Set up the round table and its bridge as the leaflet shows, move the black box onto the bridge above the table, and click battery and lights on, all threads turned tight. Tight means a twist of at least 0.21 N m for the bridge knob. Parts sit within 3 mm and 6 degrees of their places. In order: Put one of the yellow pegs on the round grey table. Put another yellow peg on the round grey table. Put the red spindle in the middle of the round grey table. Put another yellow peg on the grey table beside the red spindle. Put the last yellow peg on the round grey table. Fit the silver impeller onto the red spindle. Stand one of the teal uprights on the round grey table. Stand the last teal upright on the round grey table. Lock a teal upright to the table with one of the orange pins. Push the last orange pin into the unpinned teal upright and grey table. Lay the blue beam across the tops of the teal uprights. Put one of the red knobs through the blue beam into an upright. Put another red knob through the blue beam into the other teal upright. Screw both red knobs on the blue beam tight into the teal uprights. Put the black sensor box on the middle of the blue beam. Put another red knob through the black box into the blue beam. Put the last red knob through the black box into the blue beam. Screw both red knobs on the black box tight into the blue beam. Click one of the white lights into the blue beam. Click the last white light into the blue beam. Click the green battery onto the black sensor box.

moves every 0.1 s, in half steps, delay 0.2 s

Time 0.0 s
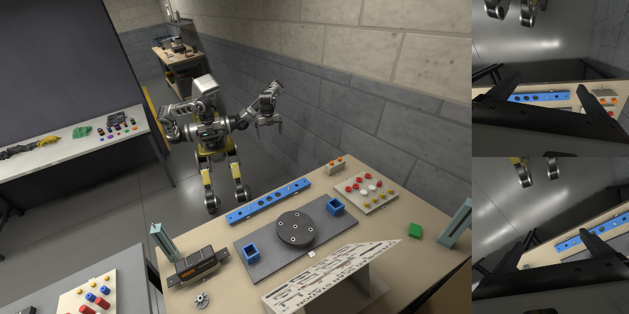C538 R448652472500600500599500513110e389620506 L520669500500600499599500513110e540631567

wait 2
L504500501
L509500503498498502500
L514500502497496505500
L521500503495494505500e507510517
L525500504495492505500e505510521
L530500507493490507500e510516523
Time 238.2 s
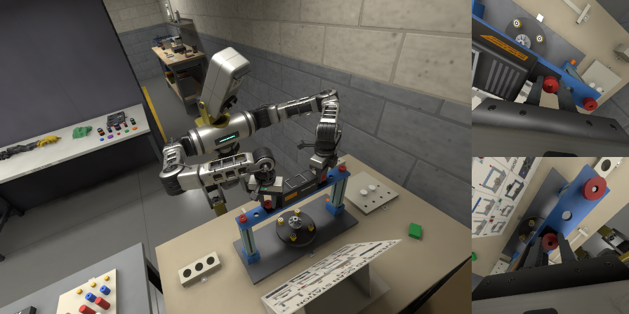C538 R503660374500600500411500546029e431613374 L557660399500600500585500553028e582614466

R500500500500610502500 L500500500500608500500
R500500500500610502500 L500500500500608500500
R500500500500610502500e501484506 L500500500500608502500
R500500500500612502500 L500500500500608500500
R500500500500612502500 L500500500500608500500e500502498
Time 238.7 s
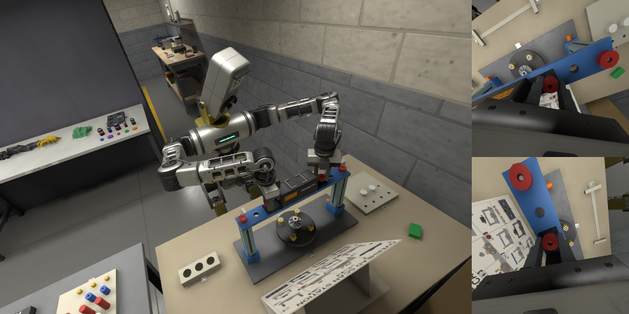C538 R503660374500600500493500600029e430610375 L557660399500600500590500457028e582617466

R500500500500610500500e501482506 L500500500502608502500
R500500500500610500500 L500500500500610500500
R500500500500610500500e501482508 L500500500500610500500
R500500500500610500500 L500500500502608500500
R500500500500610500500e502480510 L500500500502608500500e502504498
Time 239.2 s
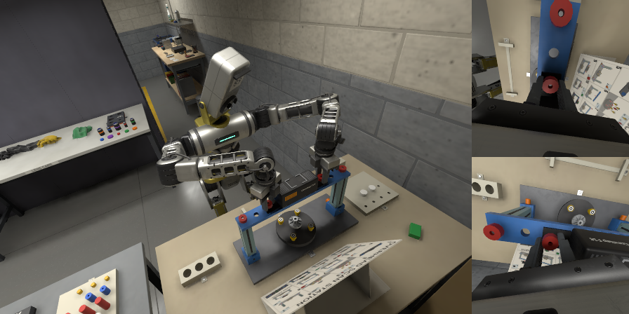C538 R503660374500600500576500565029e431606377 L557660399500600500522499402028e582618466

R500500500500612500500 L500500500502608500500
R500500500500612500500 L500500500502608500500
R500500500500610500500e504478512 L500500500502608500500e500504498
R500500500500610500500 L500500500502608500500
R500500500500610500500 L500500500500608500500
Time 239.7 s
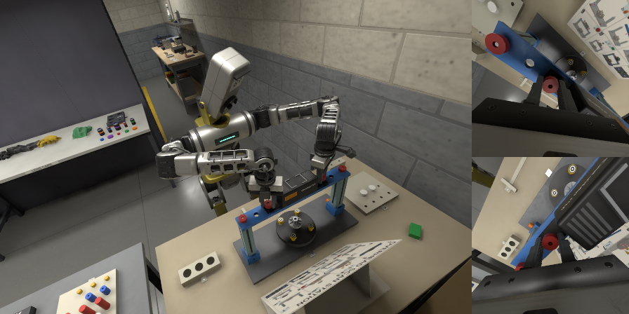C538 R503660374500600500591500459029e431600380 L557660399500600500422500437028e583620465

R500500500500604500500e506478513 L500500500500600500500
R500500500500566500500 L500500500500564500500
L500500500500524500500
hold
hold
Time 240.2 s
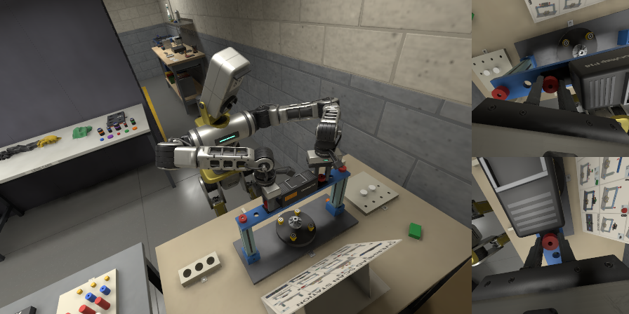C538 R503660374500600500534500406029e431596382 L557660399500600500400500510028e583621465

R500500500500500500510 L500500500500500500511
hold
hold
hold
R500500500500476500500 L500500500500476500500
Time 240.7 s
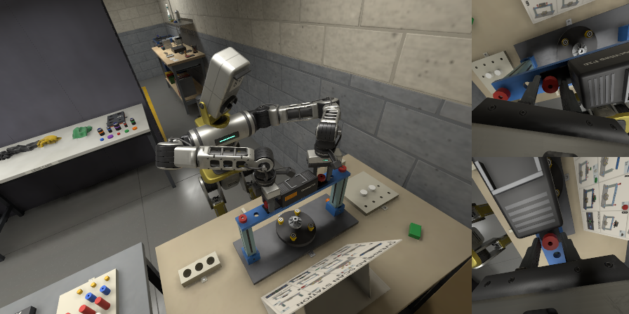C538 R503660374500600500534500406039e431596382 L557660399500600500401500510039e583621465

R500500500500432500500 L500500500500432500500e498490500
R500502500500400500500 L500500500502402500500
R500500500500390500500e498520488 L500500500500394500500
R500500500500390500500 L500500500500392500500
R500500500500390500500 L500500500500392500500
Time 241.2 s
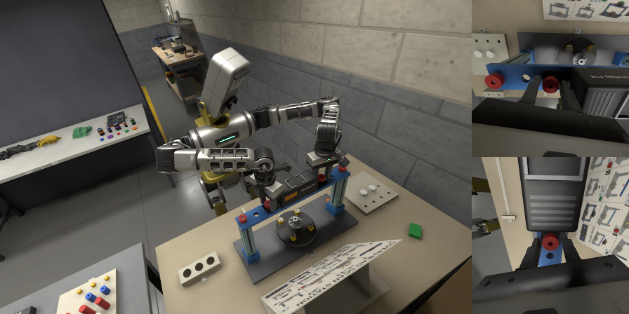C538 R503660374500600500570499429039e431599380 L557660399500600500405500468039e583620465

R498502500500390500500e501518492 L500500500500392500500e500490500
R500500500500390500500 L500500500500392500500
R500500500500390500500 L500500502500392500500
R500500500500390500500e503516493 L500500500502392500500
R500500500500390500500 L500500498502392500500e498490500
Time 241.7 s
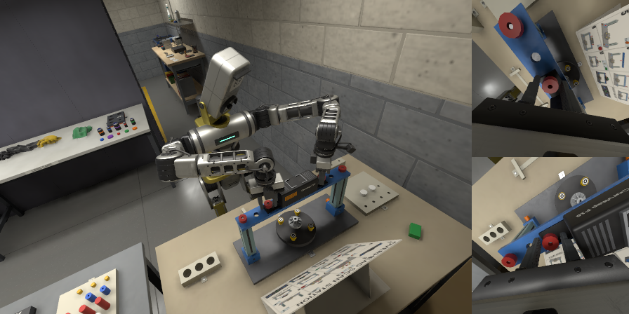C538 R503660374500600500597500523039e430604378 L557660399500600500476500403039e583619465

R500500500500388500500 L500500500500392500500
R500500500500388500500 L500500500500392498500
R500500500500390500500e501514496 L500500500500392500500e498490502
R500500500500390500500 L500500500500392500500
R500500500500390500500 L500500502500392500500
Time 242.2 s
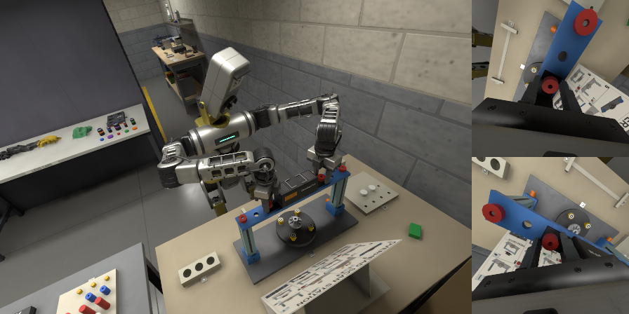C538 R503660374500600500530500595039e430609376 L557660399500600500569500427039e582617466

R500502500500390500500e501514496 L500500500500392500500
R500500500500390500500 L500500498500392500500
R500500500500390500500e502508498 L500500500500392500500e498488502
R500500500500390500500 L500500500500392500500
R500500500500390500500 L500498500500392500500
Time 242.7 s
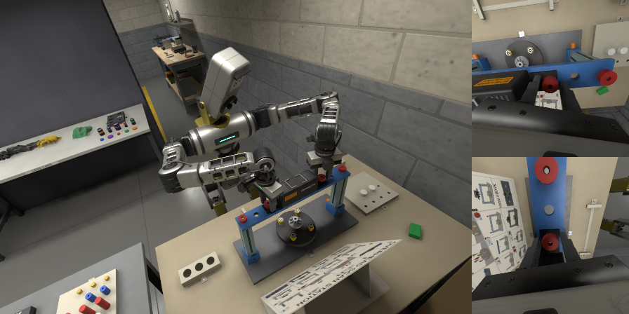C538 R503660374500600500434500575039e431613375 L557660399500600500598500519039e582615466

R500500500500390500500e502510498 L500500500500392500500e496490501
R500500500500390500500 L500500500500392500500
R500500500500388500500 L500500500500394500500
R502500500500388500500e500508498 L500500500500392500500e499492504
R500500500500390500500 L500500500500392500500
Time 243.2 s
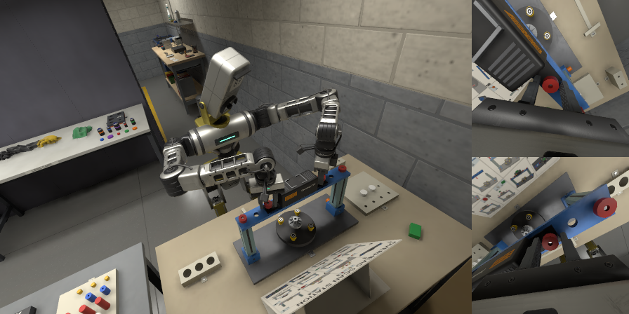C538 R503660374500600500401500483039e431616374 L557660399500600500536500593039e581612466

R500500500502414500500 L500500500500416500500
R500500500502458500500 L500500500500458500500
L500500500
hold
R500500500500500500481 L500500500500502500481
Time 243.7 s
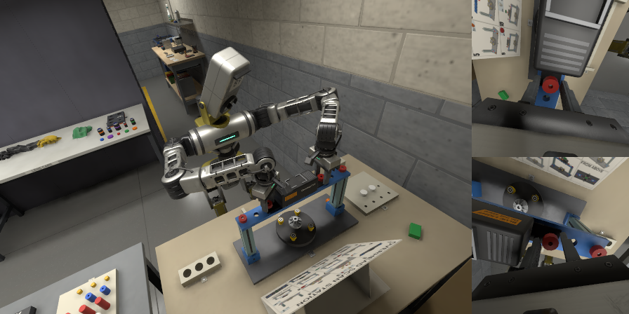C538 R503660374500600500444500417039e432618373 L557660399500600500460500592039e581611467

hold
hold
hold
R500500500500524500500 L500500500500524500500
R500502500498568500500e496488503 L500500500500566500500e500500500
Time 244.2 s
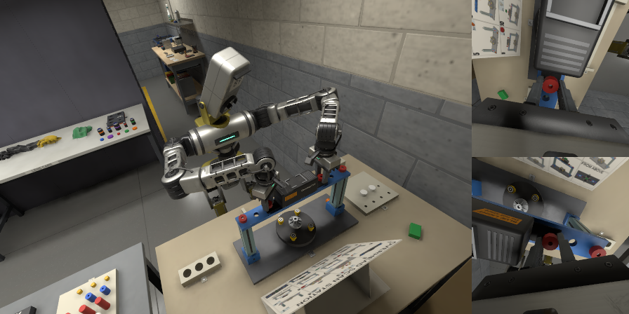C538 R503660374500600500444500417029e432618373 L557660399500600500460500592028e581611467

R500502500498600500500 L500500500500596500490
R500502500500610500500 L500500500500606500500
R500502500500610500500e498488502 L500500500500608500500e502508500
R500502500498610500500 L500500500500608500500
R500502500500612502500 L500500500500608500500
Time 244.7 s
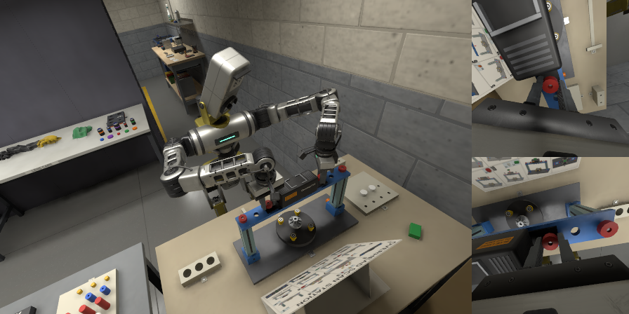C538 R503660374500600500406500467029e431616374 L557660399500600500521500598028e581613467

R500502500500612502500e500488502 L500500500500608500500e502508502
R500502500500610500500 L500500500500610500500
R500502500500610500500 L500500500500610500500
R500502500500610502500e501486504 L500500500500608500500e500504498
R500502500500610502500 L500500500500608500500
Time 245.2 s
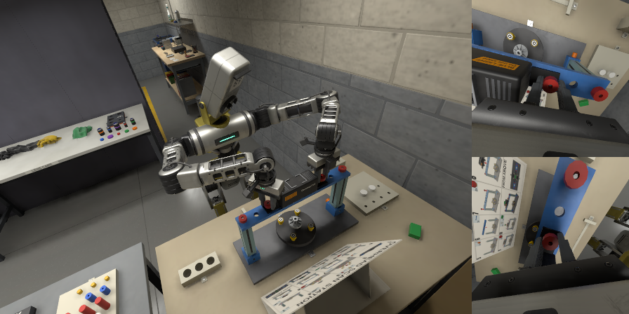C538 R503660374501600500423500563029e431613374 L557660399500600500594500535028e582615466

R500502500500610502500 L500500500500608500500
R500502500500612502500e501484506 L500500500500608502500
R500502500500612500500 L500500500500608500500
R500502500500610500500 L500500500500608500500e500502498
R500502500500610502500 L500500500502608500500
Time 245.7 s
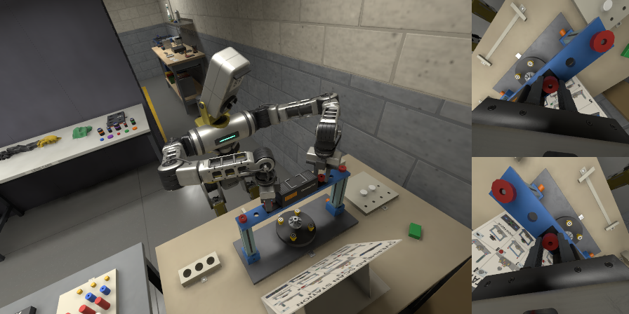C538 R503660374500600500514500599029e431609376 L557660399500600500580500439028e582617466

R500502500500610500500e501482508 L500500500502608500500
R500502500500610500500 L500500500500608500500
R500502500500610500500 L500500500500608500500e499502496
R500502500500612500500 L500500500502608500500
R500502500500612502500e504480510 L500500500502608500500
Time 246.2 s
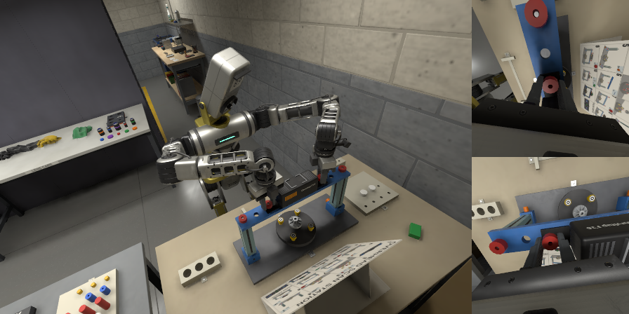C538 R503661374500600500592500539029e430605377 L557660399500600499492499400028e582619465

R500502500500610502500 L500500500502608500500
R500502500500610500500 L500500500502608500500
R500502500500610502500e504478514 L500500500502608500500e500502498
R500502500500610502500 L500500500500608500500
R500502500500586500500 L500500500500584500500
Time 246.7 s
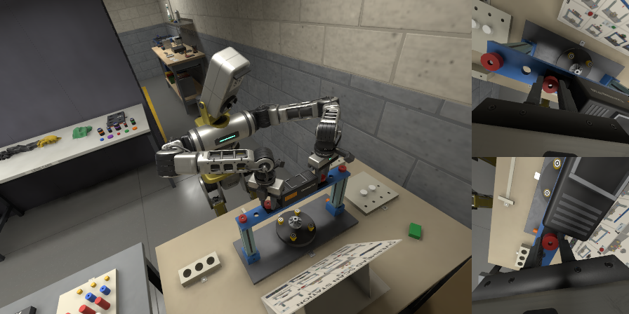C538 R503661374501600500581500441029e431600379 L557661399500600500412500453028e583621465

R500502500500542500500 L500500500502542500500
hold
hold
R500500500500500500510 L500500500500500500511
hold
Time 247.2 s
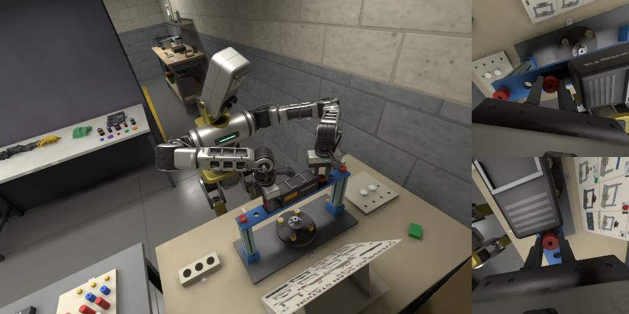C538 R503661374500600500534500406029e431597381 L557661399500600500401500510028e583621465

hold
hold
R500500500500492500500 L500500500502492500500
R500500500500454500500 L500500500500456500500
R500500500500412500500e499514492 L500500500500416498500e498490502
